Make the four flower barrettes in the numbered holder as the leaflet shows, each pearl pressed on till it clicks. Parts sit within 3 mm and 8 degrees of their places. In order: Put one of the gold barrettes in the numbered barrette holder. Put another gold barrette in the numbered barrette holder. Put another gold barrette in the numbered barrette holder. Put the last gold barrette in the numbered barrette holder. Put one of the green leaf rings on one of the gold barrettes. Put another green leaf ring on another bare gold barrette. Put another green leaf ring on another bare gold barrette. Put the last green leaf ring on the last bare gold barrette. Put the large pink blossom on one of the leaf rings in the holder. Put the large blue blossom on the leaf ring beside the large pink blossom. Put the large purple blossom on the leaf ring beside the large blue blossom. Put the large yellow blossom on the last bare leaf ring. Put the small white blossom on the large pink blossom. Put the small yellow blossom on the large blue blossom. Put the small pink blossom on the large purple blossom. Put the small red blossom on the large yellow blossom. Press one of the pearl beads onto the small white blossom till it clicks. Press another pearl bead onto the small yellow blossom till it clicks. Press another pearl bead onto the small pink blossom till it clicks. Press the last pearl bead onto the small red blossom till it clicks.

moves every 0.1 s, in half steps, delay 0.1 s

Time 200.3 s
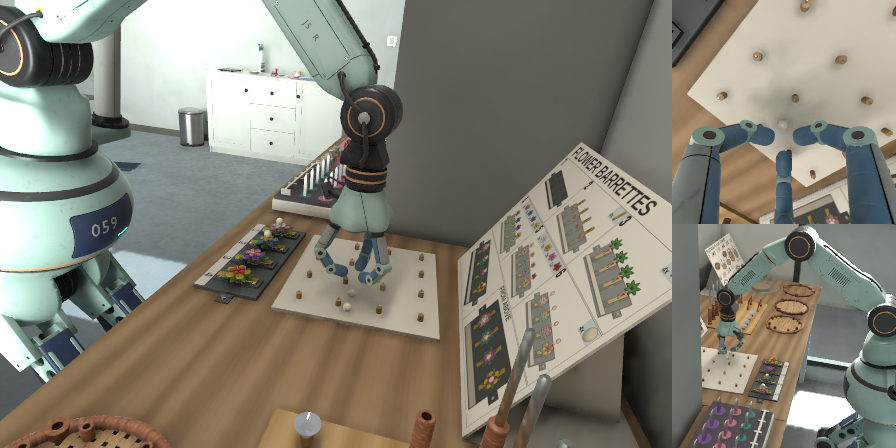C524 R513584390500600500599500511023t500480633i517510633m483510633e452462410

R498532501
R500534500
R500532500502500499500
R500526500
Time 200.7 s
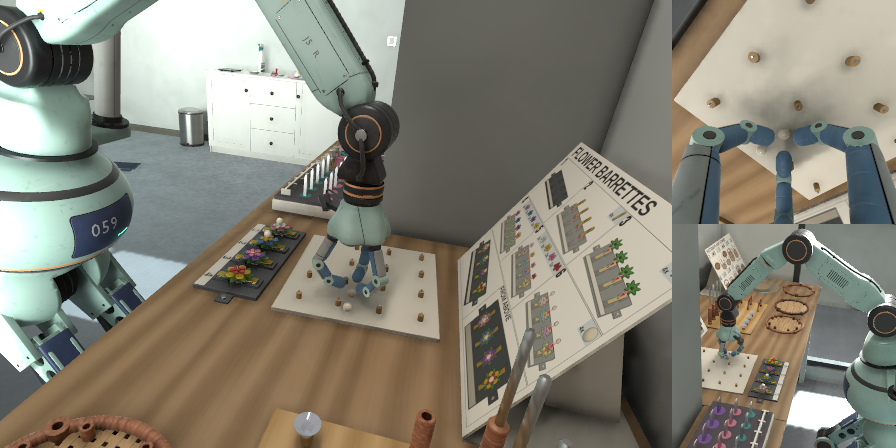C524 R512591390500600500599500511023t500480633i517510633m483510633e454466410

R498516501
R500504500
hold
Rt500506500i495497500m505497500
hold
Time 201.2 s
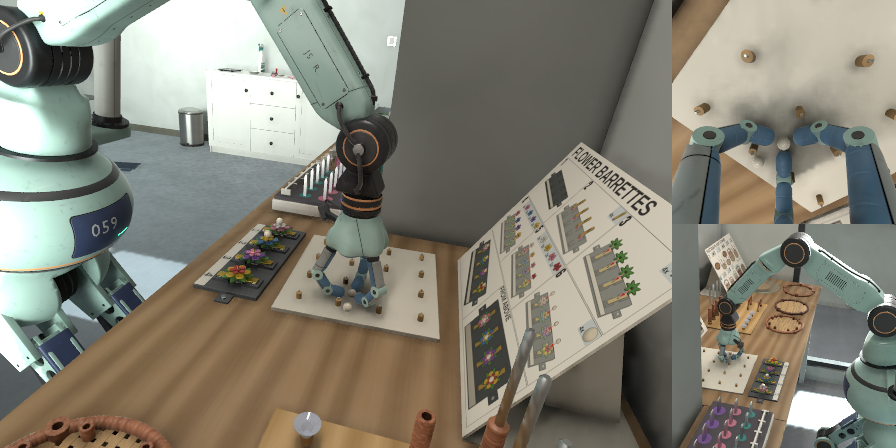C524 R512594391500600500599500511023t500480633i517510633m483510633e455468409

hold
Rt500504500i495497500m505497500
Rt500504500i495497500m505497500
Rt500504500i498499500m503499500
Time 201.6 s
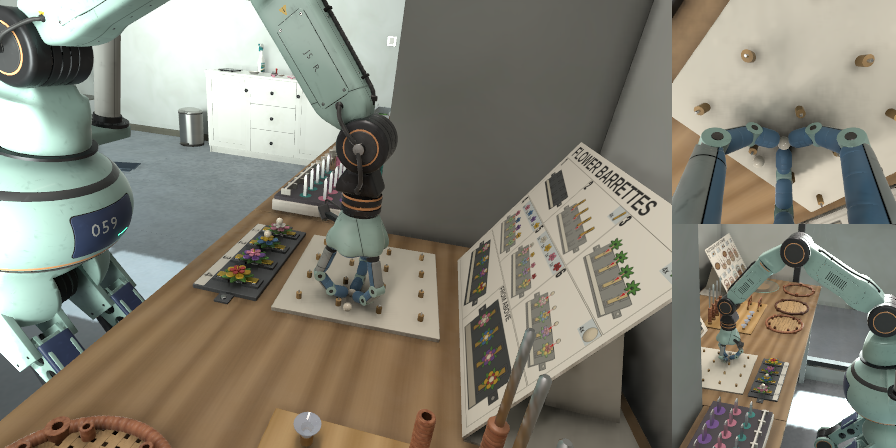C524 R512594391500600500599500511012t500486633i512507633m488507633e455468409

Rt500504496i492495493m508496493
Rt500510491i485491485m515491485
Rt500514487i479488479m521488479
Rt500514489i480489482m519489482
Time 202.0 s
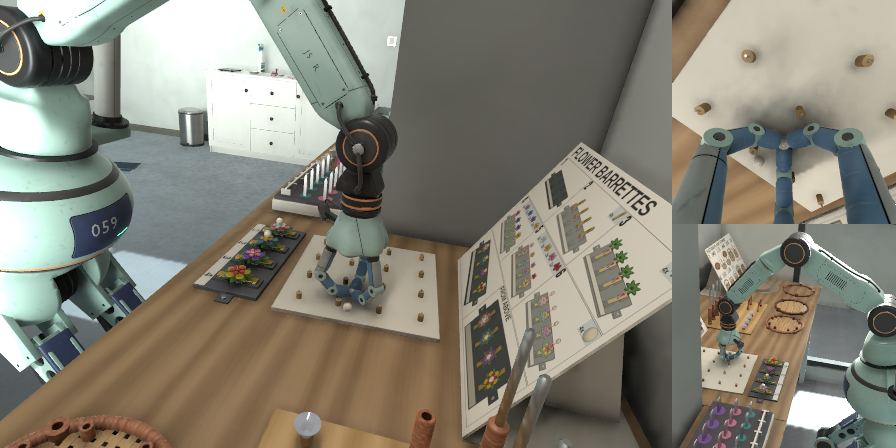C524 R512594391500600500599500511007t500488632i510506632m490506632e455468409

hold
Rt500513491
hold
R500498500
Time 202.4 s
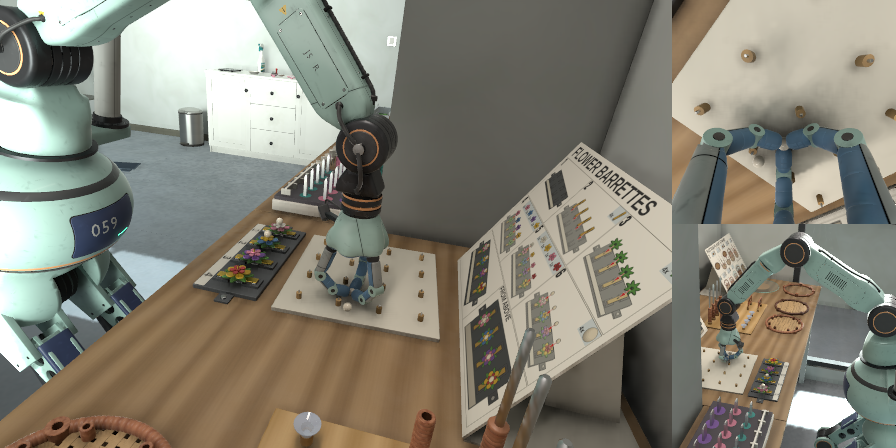C524 R512594391500600500599500511007t500489631i510506632m490505632e455468409

R500488500
R500472500
R496452501
R491440505500498500500
